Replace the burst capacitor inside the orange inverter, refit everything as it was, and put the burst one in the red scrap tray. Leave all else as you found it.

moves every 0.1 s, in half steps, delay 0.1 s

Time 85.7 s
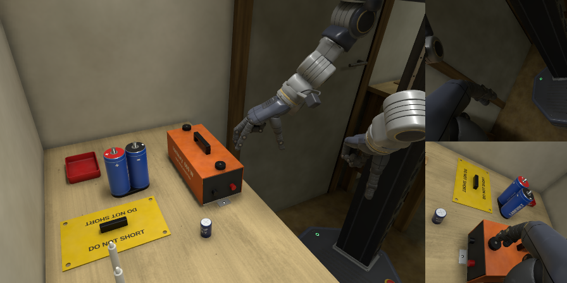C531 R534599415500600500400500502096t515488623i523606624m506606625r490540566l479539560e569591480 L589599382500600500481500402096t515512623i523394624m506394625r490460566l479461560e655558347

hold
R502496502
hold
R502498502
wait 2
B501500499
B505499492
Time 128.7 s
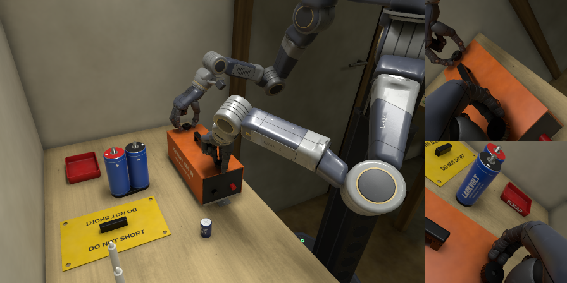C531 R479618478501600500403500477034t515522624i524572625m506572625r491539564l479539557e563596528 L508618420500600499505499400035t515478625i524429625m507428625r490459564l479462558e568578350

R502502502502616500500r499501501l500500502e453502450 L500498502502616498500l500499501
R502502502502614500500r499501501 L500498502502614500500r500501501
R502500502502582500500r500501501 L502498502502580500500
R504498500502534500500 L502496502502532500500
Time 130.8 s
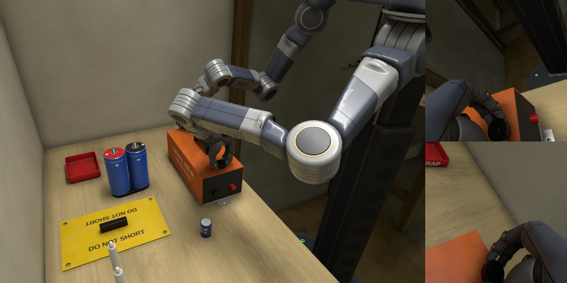C531 R480618478501600500416500554023t515528623i524565625m506566624r490540564l479539557e552595517 L508619421500600500431500427023t515472624i524434625m506434625r490460563l479461557e547567358

R500498502500466500500t506542479i497479492m499479490r500500497 L504496502500464500500t503470489i498514496m500513495r500500497l500500498e524510480
R502498502500418500500t506541479l500500498e550510540 L504496502500418500500t503474491i498512497m500511496r500500497l500500498
R502498500500390500500t505539481i496482494m499481492r500500497l500500498 L504498500500392500500t502478493i498510497m499509497r500500497l500500498
R502498502500382500500t503532486i496486495m502486494l500500498 L504498500500384500500t502483495i498507498m499507497l500499498
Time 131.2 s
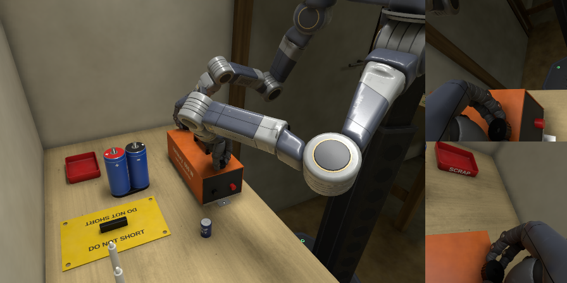C531 R480618478501600501400501507021t517529624i525565625m503565624r491540560l479539554e561597524 L508619421500600499476500403024t514472624i524434625m506434625r490460559l479460554e560574352

R502498502498382500500t501526490i497488496m503488495r499501497l500501498e508476564 L504498502500382500500t502487497i499506499m500506498r500499498l500499498
R500500500498382500500t500522493i499489497m502490496 L502498502500382500500t503489497m500506498r500499498l500499498
R502500500498384500500t499519494i499491498m501491497l500501499 L502498502500384502500t503487497i499506498
R502500500498388500500t499518495i499492498m500492498r500501499l500501499 L502498502500388502500r500499499l500499499
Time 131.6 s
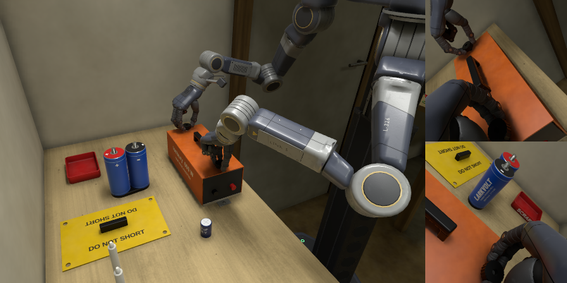C531 R480618478501600501425502434023t517528624i524565625m506566625r490541557l479540552e560592535 L508619421501600500551499414025t514473624i524433626m506433625r490459557l478459552e576583351

R502500500498388500500t498516495i498493498m500493497 L502498500500388500500t504485496i499506498
R502500500498388500500r500501499l500501499 L500496500498388500500t504481495i499508498m500508497r499498499
R502500500498392498500t499519494i498492498m501491497r500501499 L500496500498392500500t504478493i498511497m500510496
R500498498500400498500t500527490i498487496m500487495r500502499 L502496500498398502500t503477492m500510496e485524574
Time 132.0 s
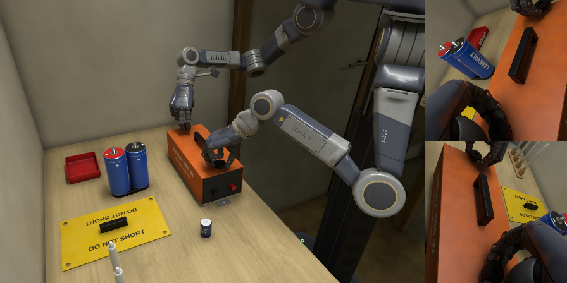C531 R480618478501600500508500400023t516528624i524566625m505566625r490542556l478542551e540576541 L508618421501600500600499490024t515473625i524434625m506434625r490458556l478458551e589598372

R502498498500404500500t502534486i498484494m500483493 L502498500498404502500
R502500498500406500500i497483494 L502498500498406500500t504478493
R502498498500406500500t501533486m500484493e428446440 L502496498498406500500e406484529
R502498498500428500500t501531487i497485495m500485494 L502496500498428502500
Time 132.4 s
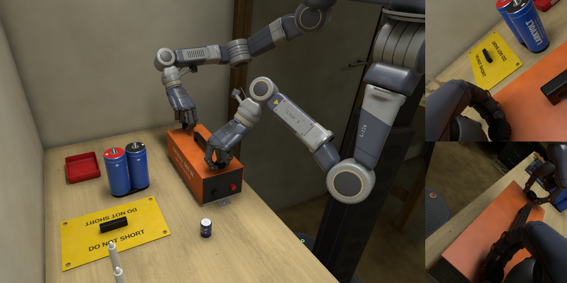C531 R479618478500600500572500430022t516528624i524565625m505566625r490543556l478542551e523565530 L508618421500600501581499558024t515473624i524434625m506434625r490458556l478458551e577598381

R502498498500466500500t500528490i498487496m500487495 L502496500498464502500
R504498498t499524492i498488497m501489496
Rt499521493i498490497m501490496
Rt498518495i498492498m501491497
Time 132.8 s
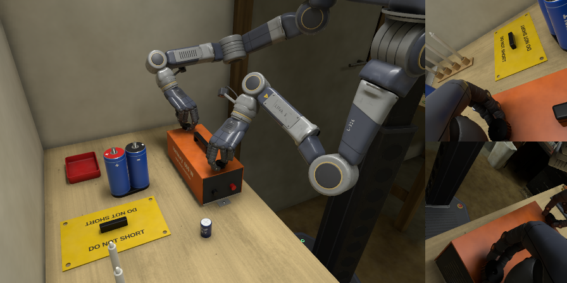C531 R479618478501600500581499442023t516528624i524566625m506566625r490543556l478542551e521563527 L508618421499600500571500570024t515472624i524433625m506434625r490458556l478458551e573597383

Rt499509498i499496499m500495499 L502496500500502500500t501489498i499505499m500505499
R504500498500504500500t500501500i501500500m499500500 L502496500500506500500t499500500i500500501m500501500
R504500498500528500500t500499500i500502500m499501500 L502498498500528500500t500501500i500499500m500499500
R502500498502564502500t500498500i500503500m500503500 L502498498500564498500t500502499i500498499m500497499e554510473
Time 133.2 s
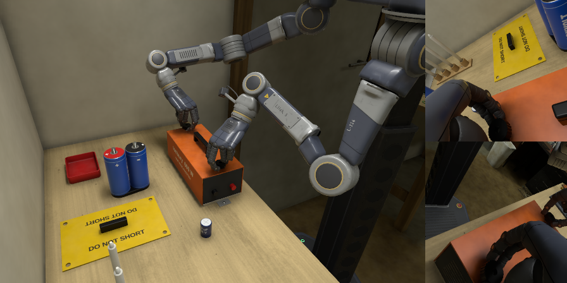C531 R479618478501600500576499435026t516525624i525567625m506567625r490543556l478542551e522564529 L508618421500600500578500563027t515475625i524432626m506433626r490458556l478458551e575598382

R504500500502588502500t500498500i499504500m500504500 L504498500500588498500t500503499i500496499m500496499
R504500500500596500500t500496500i500504500m500505500r500499502l500499501e573550554 L504498500500596500500m500496500e578510475
R504498500500596500500m500502500r500500504l501497503 L502498500500596502500t500502500i500498500m500498500e555498463
R502498500500600500500t500498500i500501500r500499504l501498505 L502500498500600502500t500502500r500502503l500500502
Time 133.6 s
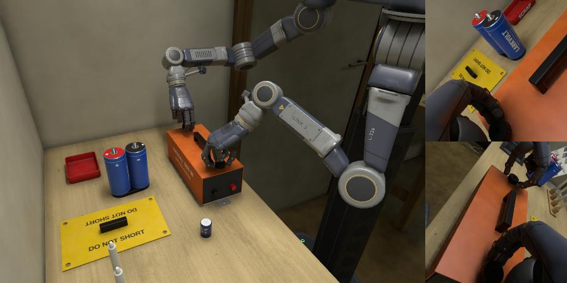C531 R480618478500600501516501401035t515522624i524572625m506572625r490543558l478540552e537574540 L508618421500600500600500499034t515478624i524429625m506429625r490458556l478458551e590599375

R502500500500606500500m501500500r500497504 L502502498500606500500t500501500r500502506l501502505
R502500498500608502500r500497504l500500502 L502502498500610498500r500502506l500501503
R504498496500610502500r500499504l500500502 L502500496502610498500r500500502l501502505
R504498498500610500500r500501503 L502500496502610498500r500500502
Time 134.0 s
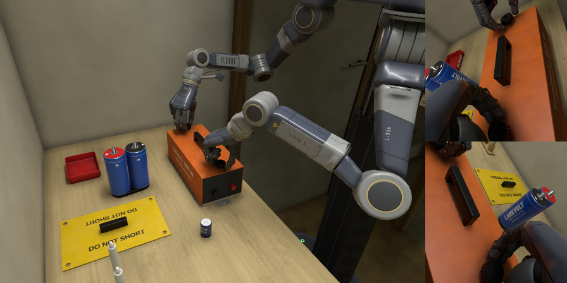C531 R479618478500600501448501415035t515521624i524572625m506572625r490540562l479539556e552584542 L508618421500600499574499433035t515478624i524429625m506429625r490460562l478460555e586593361

R502498500500612500500t500501500r500500502l500500502e541548446 L502498498502612500500r500500502
R502500500502614500500r500500502l500500502 L500498500502616500500l500500502
R502500500502616500500 L500498502502616500500r500500502
R502500502502616500500l501500501e461508443 L500496502502616500500r500500502
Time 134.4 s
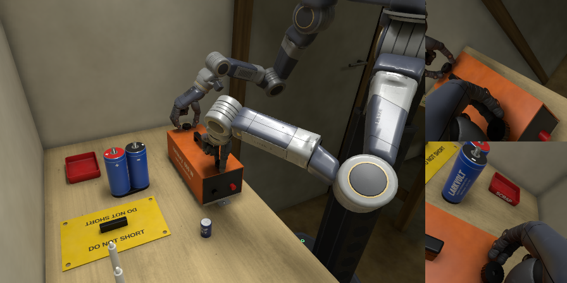C531 R480618478501600499400501495035t516522624i524572625m507572625r490540566l478539559e562596526 L508618421500600499487499401035t515478624i524429625m506429625r490460564l478461559e563575351

R502502502502616500500 L500496502500616500500r500500502
R502500502502590500500 L500496502500590500500
R504498500502544500500 L502498502500542500500
L504498502500510500500
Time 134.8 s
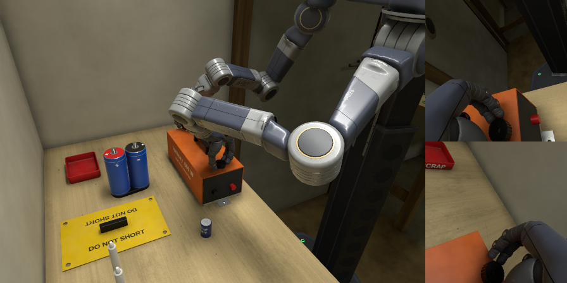C531 R479618478500600499416500555035t516522624i524572625m507572625r490540566l479539559e552595518 L508618421500600500432500427035t515478624i524429625m506429625r490460566l478461559e547567358

hold
hold
hold
Rt499504500i500496500m500495500 L500500500t500497500i500503500m500503500
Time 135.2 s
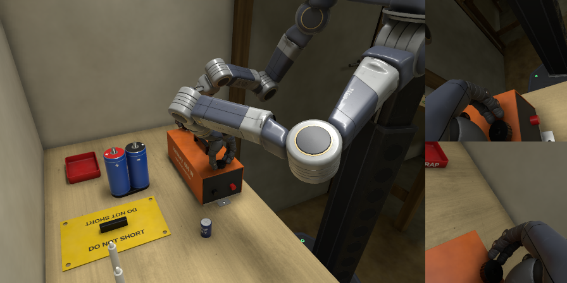C531 R480618478500600500416500555035t516522624i524572625m507572625r490540566l479539559e552595518 L508618421500600500431500427035t515478624i524429625m506429625r490460566l478461559e547567358

Rt499505500i500495500 Lt500496500m500504500
Ri500495500m500495500 Li500503500
Rt500501500i499500500m500499500 Lt500497500i500504500m500504500
Rt502518495i498492498m499491496r500500498l500500499 Lt500502500
R502500500t504535486i497483495m499482492r500500497l500500497 Lt501490498m500504499
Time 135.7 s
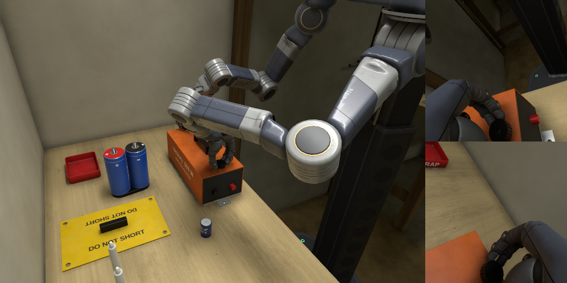C531 R480618478500600500416500555026t515527624i523567625m506568626r490540566l479539559e551595518 L508618421500600500431500427028t515476624i524433625m506433625r490460566l478461559e547567358

Rt505541480i498479492m499479490 Lt503467488i498514496m499514494r500500497l501500498
Rt504533486i498484494m499483493r500500497l501500497 Lt507450473i497524490m499523488
R502498502500492500500t503527489i498487495m500486494r500500497 L502500500500492500500t508449470i496526489m499525487r500500497l501500497
R500500502500452500500i498487496l501501498e527504528 L504500500500452500500t507452472r500500497e538518472
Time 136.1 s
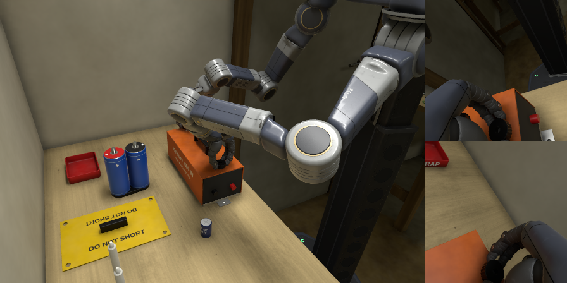C531 R480618478501600500415500552023t515528624i524566625m505566625r490540562l479539555e552595518 L508618421500600500433500426023t515472623i524434625m506434624r490460563l479461557e548568358

R500500502500408500500t501521493i499490497m500489496r500500497l500500498 L504500500500408502500t506456477i497524491m499523489l501500498
R502500500500388500500t501523492m500490496l500500498e553502551 L504500500500388502500t503462483i501521493m500518492r500500497l500500498
R502500500500386500500t501524492r499500497l500500498 L504500500500386500500t501468487i501517495m498515494l500500498
R502500500500384500500l500501498 L504502500500386498500t503474491i498512496m496513495r500499497l500500498e597550489
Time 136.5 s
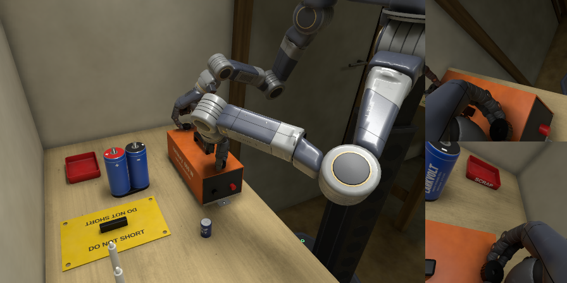C531 R480618478501600501402501479023t515528624i524566625m506566625r490540559l479539553e562595529 L508618421500600499504499400023t514472624i524434625m507434625r490460560l479461554e567578350

R502500500498384500500 L502502500500386500500t503482495i498508498m498509497r500499497l500499498
R500500502498388498500t502525492i498490497m499488496r500501499l500501499 L502500500500388502500t502488497i499506499m500507498l500499498
R500500502498390498500t503526491i498489497m499487495l500501499 L502500500500390500500t502489498i499505499m500506498r500499498l500499498
R502500500498390500500r500501499 L500500500500390500500t501488497
